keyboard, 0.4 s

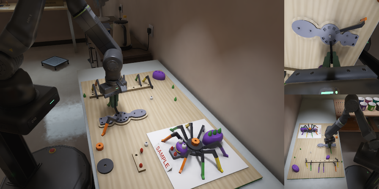R -117 536 681, -5 100 6, -79 0 -61, 7. Base. Camera 1399, 1 57 82, 100 -2 0

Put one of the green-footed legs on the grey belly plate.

> f2 z15
